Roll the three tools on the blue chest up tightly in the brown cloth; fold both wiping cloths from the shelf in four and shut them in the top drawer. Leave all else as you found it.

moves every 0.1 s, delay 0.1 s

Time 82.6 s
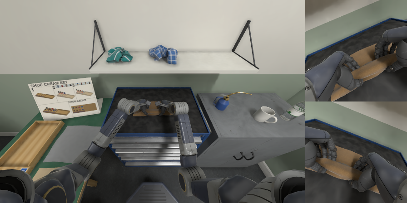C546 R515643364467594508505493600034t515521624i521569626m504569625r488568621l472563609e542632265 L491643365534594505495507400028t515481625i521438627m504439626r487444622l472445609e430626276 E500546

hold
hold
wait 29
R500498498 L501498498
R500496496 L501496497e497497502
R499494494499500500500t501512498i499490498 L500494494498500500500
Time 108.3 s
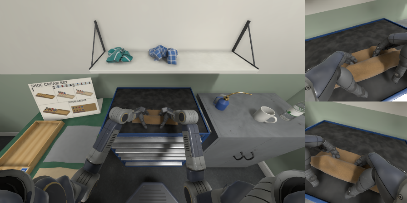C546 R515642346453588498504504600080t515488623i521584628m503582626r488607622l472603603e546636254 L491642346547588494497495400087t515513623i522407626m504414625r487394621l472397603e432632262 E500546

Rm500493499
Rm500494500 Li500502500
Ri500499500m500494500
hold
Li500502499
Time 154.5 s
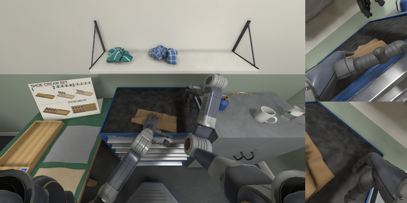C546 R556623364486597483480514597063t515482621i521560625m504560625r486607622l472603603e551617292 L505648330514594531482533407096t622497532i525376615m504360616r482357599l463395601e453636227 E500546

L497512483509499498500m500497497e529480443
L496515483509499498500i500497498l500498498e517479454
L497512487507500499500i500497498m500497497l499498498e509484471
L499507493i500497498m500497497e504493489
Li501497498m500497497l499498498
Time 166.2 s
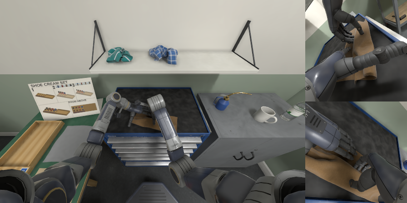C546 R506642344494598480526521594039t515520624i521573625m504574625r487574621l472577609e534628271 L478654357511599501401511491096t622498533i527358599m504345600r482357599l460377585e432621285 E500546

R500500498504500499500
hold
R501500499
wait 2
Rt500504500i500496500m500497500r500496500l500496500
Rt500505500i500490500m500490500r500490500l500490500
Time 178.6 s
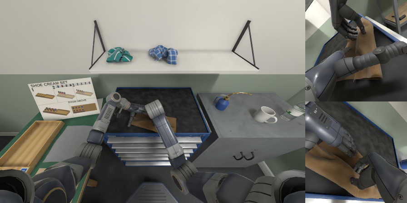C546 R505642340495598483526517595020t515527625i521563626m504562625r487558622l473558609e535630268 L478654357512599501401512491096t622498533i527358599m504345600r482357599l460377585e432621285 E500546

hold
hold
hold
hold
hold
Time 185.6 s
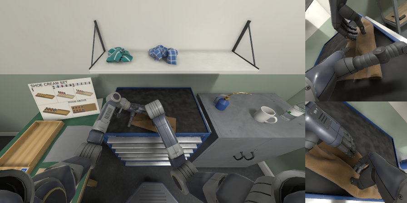C546 R505642340495599483526517595020t515527625i521563626m504563625r487558622l473558609e535630267 L478654357511599501401512491096t622498533i527358599m505345600r482357599l460377585e432621284 E500546

hold
hold
hold
hold
hold
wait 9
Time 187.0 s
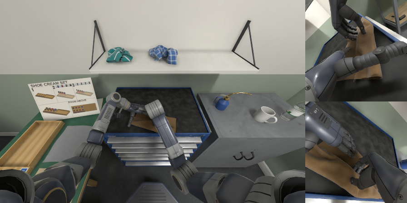C546 R505642340495598483526517595020t515527625i521563626m504563625r487558622l473558609e535630267 L478654357511599501401511491096t622498533i527358599m505345600r482357599l460377585e432621285 E500546

hold
hold
hold
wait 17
R500499499496500501500
R501499500492500502500
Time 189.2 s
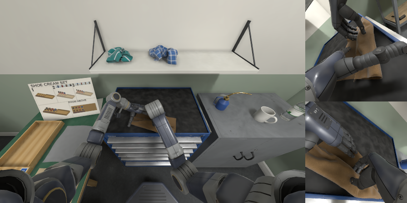C546 R505642340495598483526518595020t515527625i521563626m504563625r487558622l473558609e534629269 L478654357511599501401511491096t622498533i527358599m505345600r482357599l460377585e432621285 E500546

R501499501491500503500
R501499501490500503500
R501499501488500503500
R501499501487500504500e490488516
R501499502487501504500
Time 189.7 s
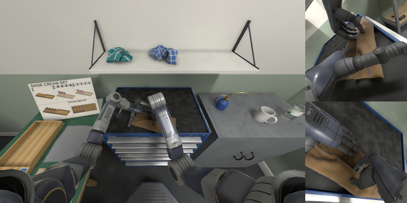C546 R505641341490592463524538589020t515527625i521562626m504563625r487558622l473558609e530624276 L478654357511599501401511491096t622498533i527358599m505345600r482357599l460377585e432621285 E500546

R501499501487500503500
R502500501488500504500
R502501501488500504500t500502500
R501501501488500503500
R501501501490501503500e486486509
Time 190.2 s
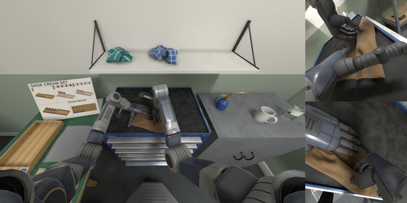C546 R505641341484579441521561577018t515529625i521561625m504562625r487557622l473558609e528617285 L478654357511599501401511491096t622498533i527358599m505345600r482357599l460377585e432621284 E500546

R501501500494500502500m500499500l500499500
Rt500502499i500498500
Rr500499500
Rm500499500
hold
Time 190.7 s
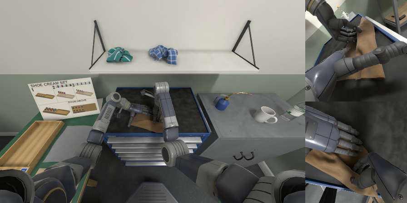C546 R505641341482574435520567572017t515529624i521561626m504561625r487556622l473557609e525615285 L478654357511599501401511491096t622498533i527358599m505345600r482357599l460377585e432621284 E500546

hold
hold
hold
hold
hold
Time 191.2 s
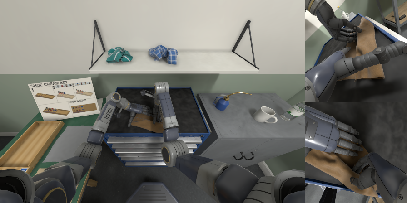C546 R505641341482574435520567572017t515529624i521561626m504561625r487556622l473557609e525615285 L478654357511599501401511491096t622498533i527358599m505345600r482357599l460377585e432621284 E500546

hold
hold
hold
hold
hold
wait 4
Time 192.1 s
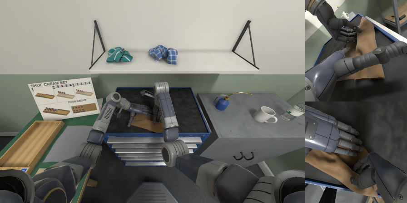C546 R505641341482574435520567572017t515529624i521561626m504561625r487556622l473557609e525615285 L478654357511599501401511491096t622498533i527358599m505345600r482357599l460377585e432621284 E500546

hold
hold
hold
hold
hold
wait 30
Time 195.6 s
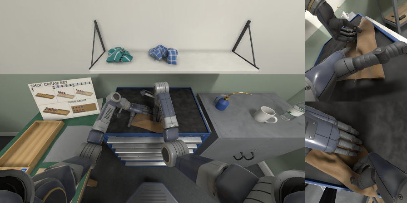C546 R505641341482574435520567572017t515529624i521561626m504561625r487556622l473557609e525615285 L478654357511599501401511491096t622498533i527358599m505345600r482357599l460377585e432621284 E500546

hold
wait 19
R500501499
R501502500
hold
R501501500
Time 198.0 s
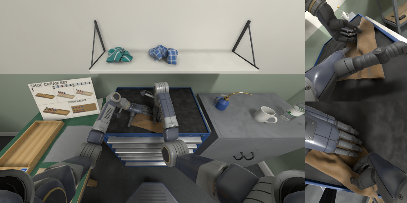C546 R505642342482574435520567572017t515529624i521561626m504561625r487556622l473557609e525615285 L478654357511599501401511491096t622498533i527358599m505345600r482357599l460377585e432621284 E500546

R501501501
R501501501
R501500500
hold
hold
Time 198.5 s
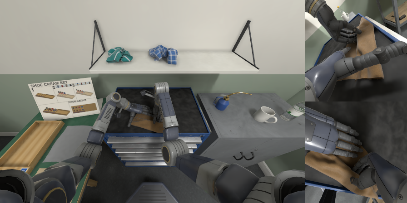C546 R505642342482574435520567572016t515529624i521560626m504560625r487556622l473557609e525615286 L478654357511599501401511491096t622498533i527358599m505345600r482357599l460377585e432621285 E500546

R501498500m500501500
R501496500t500499500i500503500m500505500r500505500l499505501
R501495500t500492500i500511500m500511500r500512500l500510501
R501495500t500488500i500515500m500514500r500516500l500518500
R501496500i500513500m500511500r501512500l500512500
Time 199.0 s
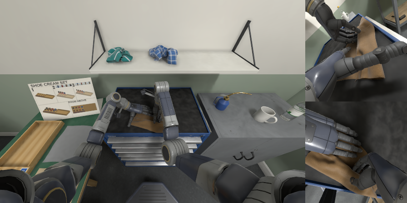C546 R506641343482574435520567572032t515523624i521569626m504570625r487566622l472567610e525614287 L478654357511599501401511491096t622498533i527358599m505345600r482357599l460377585e432621284 E500546

R501496501t500494500r500510500l501509499
R501497501m500503500r500506500l500506499e496496502
R501497500e495496501
hold
hold
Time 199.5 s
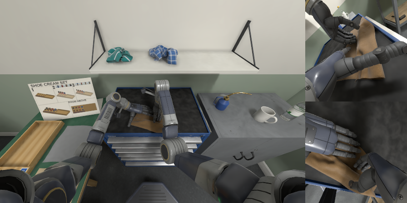C546 R506639343482574435520567572045t515517624i521576626m504577625r487576622l472579609e523613287 L478654357511599501401511491096t622498533i527358599m505345600r482357599l460377585e432621284 E500546

hold
R502485500506500498500t500492500i500508500m500508500r500508500l500508500e484494495 L499484499500499501500
R504472501511500497500t500487500i500513500m500513500r500513500l501511500e475491491 L498469499500497501500
R507472501512498498500e486495494 L498469495500493499500
R511479502512496499500 L500477490501489498500
R519483505511494500500l500502499 L503483487501487498500
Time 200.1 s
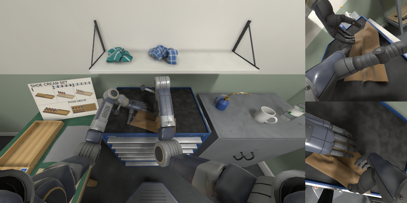C546 R508630345486584447520555581068t515506624i521588626m504589625r487588622l473590609e518612284 L477644356512599502402512484096t622498533i527358599m504347602r482357599l460377585e431622282 E500546

R527486508510493501500 L503487486500487497500
R532488509510493501500 L503493486500487497500
R535489509511493501500l499500500 L503498486501487498500
R536491509511493501500l500499501 L505499484502487498500
R537493509510493501500 L507499483502487498500
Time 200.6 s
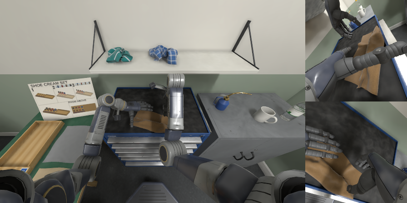C546 R524623351490593465508536593070t515504624i521589626m504589625r487589622l472591608e525615286 L478639349515599507410517459096t622498533i527358599m504347602r482357599l460377585e434630269 E500546

R537495509509492502500l501500500 L508500482502487497500
R537496509508492502500l500501500 L510501482502488497500
R538497510506492502500 L511501482502488498500
R538498510505491502500 L512501482502487498500
R537498509505491503500 L512501482502487498500
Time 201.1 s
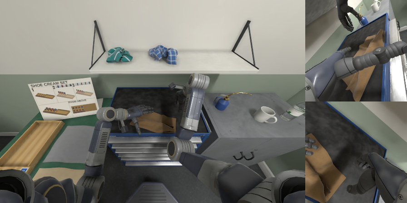C546 R545621357491597477492522597070t515504624i521589626m504589625r487589622l473591609e534615291 L483639340518597516424524439096t622498533i527358599m504347602r482357599l460377585e442636252 E500546

R537498509504491503500e517492515 L513501482502487497500
R538498509504491502500e518490515 L514501482502487497500
R535498508504492502500 L513501482502488498500
R521499504503495501500 L513502483502488498500
R507500500 L513503484502487497500
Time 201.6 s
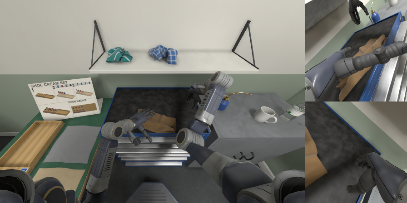C546 R565620363490598483475514596070t515504624i521589626m504589625r487589622l473591609e544611297 L490640331518596524443529423096t622498533i527358599m504347602r482357599l460377585e449636233 E500546

L512503485502487497500
L512505486503488498500
L513512488505488498500e512490465
L513519489506488498500
L514525489506488498500
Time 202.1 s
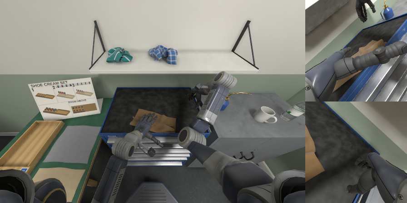C546 R565620363490598483474514596070t515504624i521589626m504589625r487589622l473591609e544611297 L498645324516593534465537414096t622498533i527358599m504347602r482357599l460377585e455631213 E500546

L514526490506490498500
R499499499 L509516493504494499500
hold
L499500499501500500500
hold
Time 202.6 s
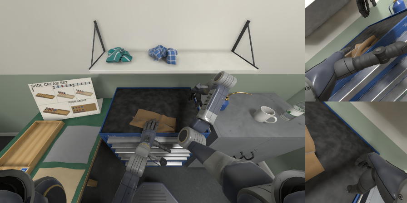C546 R565620363490598483474514596070t515504624i521589626m504589625r487589622l473591609e543611298 L502653321513590542477544413096t622498533i527358599m504347602r482357599l460377585e462626204 E500546

hold
hold
hold
L499499499
R499499499 L498499500
hold
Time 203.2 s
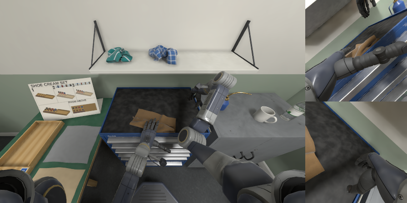C546 R565620363490598483474514596070t515504624i521589626m504589625r487589622l473591609e544611297 L502653321513590542477544413096t622498533i527358599m504347602r482357599l460377585e462626204 E500546

L499500499
R499499498
hold
L500501499
L500504500
L500506500
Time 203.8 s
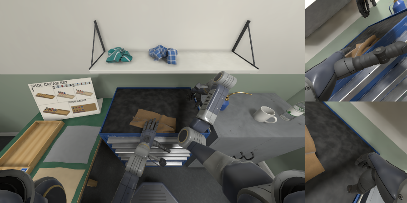C546 R565620363490598484474514596070t515504624i521589626m504589625r487589622l473591609e544611297 L502653321513590542477544413096t622498533i527358599m504347602r482357599l460377585e462626204 E500546

L499507500
L500505502
L501503504
L501503506
L502502507
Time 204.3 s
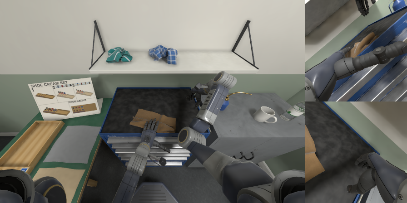C546 R565620363490598484474514596070t515504624i521589626m504589625r487589622l473591609e544611297 L502656323513590542477544413096t622498533i527357598m504347602r482357599l460377585e462627207 E500546

L502501507
L501501507
L502501507
L502501508
L502501508
